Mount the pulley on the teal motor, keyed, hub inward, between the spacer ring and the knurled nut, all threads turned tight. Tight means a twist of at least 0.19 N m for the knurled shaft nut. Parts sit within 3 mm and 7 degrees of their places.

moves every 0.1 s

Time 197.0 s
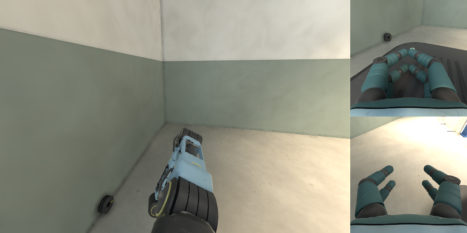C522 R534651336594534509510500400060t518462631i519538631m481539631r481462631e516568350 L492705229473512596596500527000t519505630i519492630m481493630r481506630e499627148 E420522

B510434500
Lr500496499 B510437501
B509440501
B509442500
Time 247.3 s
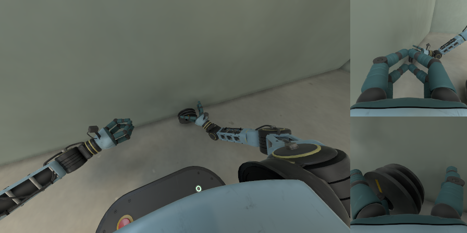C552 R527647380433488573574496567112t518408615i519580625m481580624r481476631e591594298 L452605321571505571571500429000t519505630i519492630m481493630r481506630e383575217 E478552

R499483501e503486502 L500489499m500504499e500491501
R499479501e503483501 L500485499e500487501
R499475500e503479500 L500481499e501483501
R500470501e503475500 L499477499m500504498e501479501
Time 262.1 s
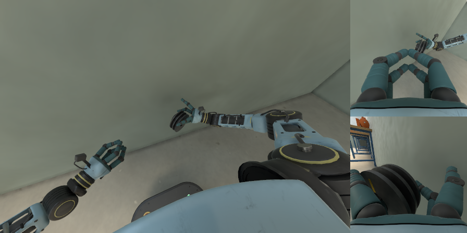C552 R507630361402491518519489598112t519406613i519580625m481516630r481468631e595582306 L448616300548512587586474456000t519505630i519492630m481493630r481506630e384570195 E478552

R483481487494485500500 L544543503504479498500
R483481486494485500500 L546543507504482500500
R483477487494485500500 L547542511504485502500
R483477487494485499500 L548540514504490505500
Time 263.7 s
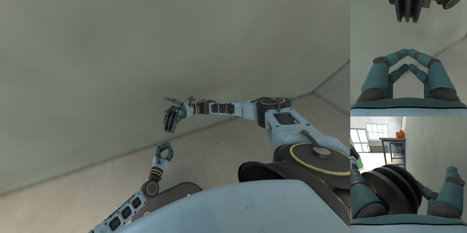C552 R493616349403490476476498597112t519406614i519580625m481516630r481470631e586576315 L492655318529514595596500470000t519505630i519492630m481493630r481506630e429617213 E478552

hold
R499493499496500497500
L500498499501500500500
R499493499495500497500 L501497504
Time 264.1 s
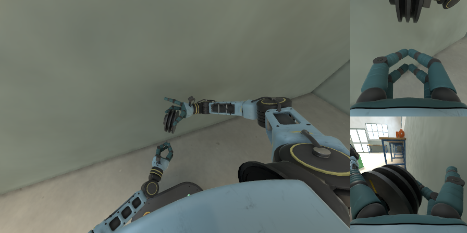C552 R493616349403491476476499597112t519406614i519580625m481516630r481470631e586576315 L492655318529514595596500470000t519505630i519492630m481493630r481506630e429617213 E478552

L504496512501501500500
L506494520
L508492525500502500500
L508492526500502500500
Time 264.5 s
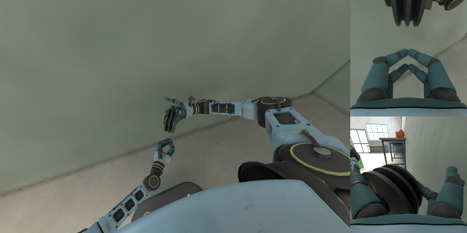C552 R493616349403491476476500597112t519406614i519580625m481516630r481470631e586576315 L494654325531514594595500469000t519505630i519492630m481493630r481506630e432617218 E478552

L508491527500502500500
L508491526500502500500
L508491525500502500500
L507490521500502500500e506498521
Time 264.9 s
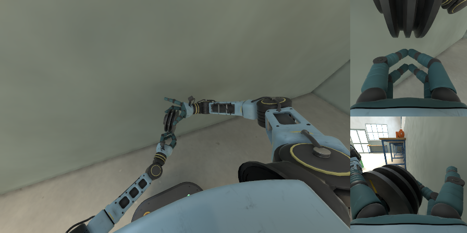C552 R493616349403491476476500597112t519406614i519580625m481516630r481470631e586576315 L497651335533514593594500467000t519505630i519492630m481493630r481506630e435617225 E478552

L506489516e505498516
L504489511e504499509
L503489507e505500504
L501490503e504501501
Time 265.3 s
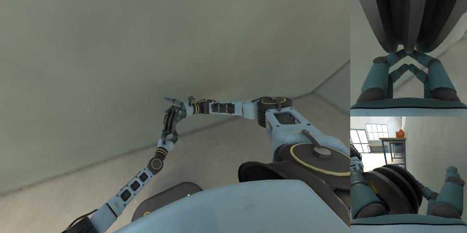C552 R493616349403491476476500597112t519406614i519580625m481516630r481470631e586575315 L498648339534514593594500466000t519505630i519492630m481493630r481506630e437616229 E478552

L500492500e503501499
L500493499
L500493499t500492496i500512494m500513494r500488494
L500493499t500490496i500514493m500515493r500486493
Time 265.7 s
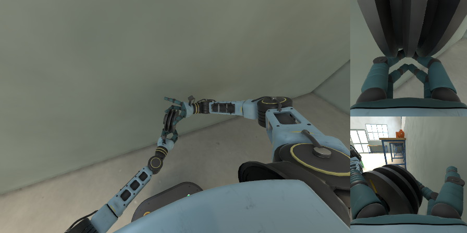C552 R493616349403491476476500597112t519407614i519580625m481516630r481471631e587575315 L498646340534514593594500466000t518505630i519493630m481494630r481506630e438617228 E478552

Lt500488494i500517491m500518490r500482491
Lt500487493i500520489m500520488r500480488
Rm500499499 Lt500485492i500523487m500523486r500477486
Lt501483491i500526485m500526484r500474484
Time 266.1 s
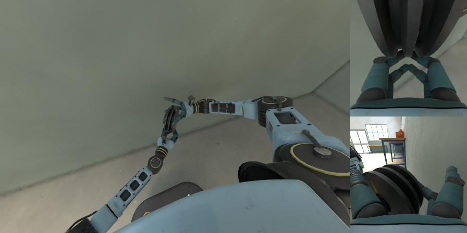C552 R493615349403491476476501597112t519407614i519580625m481516630r481472630e587575315 L498646339534514593594500466000t518504630i519493630m481495630r481505630e438617228 E478552

Lt501481489i500528482m500529481r500472481
Rm500498499 L499496498t501480488i500530480m500531479r500470480
L499496497
L499496495
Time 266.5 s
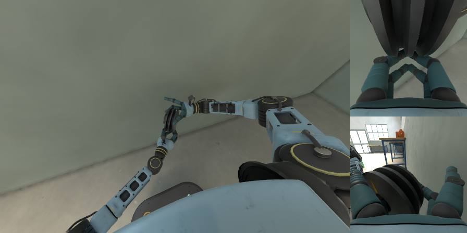C552 R493615349403491476476501597112t519407614i519580625m481516629r481472630e587575315 L498646339534514593594500466000t518503630i519493630m481495630r481505630e437617227 E478552

L499496494
Rm500499500 L498496494
L498496494m500530479
L498496494
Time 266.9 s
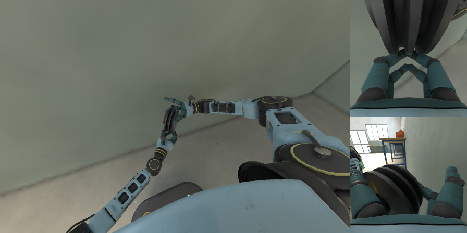C552 R493616349403491476476501597112t519407614i519580625m481515629r481472630e587575315 L497646337534514593594500466000t518503630i519493630m481495630r481505630e437617226 E478552

L499493493
L499493494
L499494496t500480488
hold
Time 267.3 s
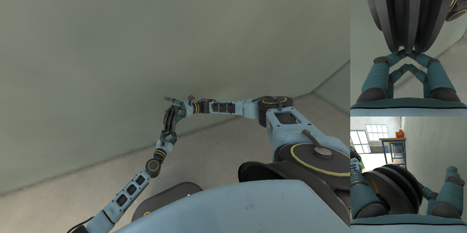C552 R493615349403491476476502597112t519407614i519580625m481516629r481473630e587575315 L497645336534514593594500466000t518503630i519493630m481495630r481505630e436617224 E478552

hold
hold
Li500530480 B496502507
B488507519
B479512533
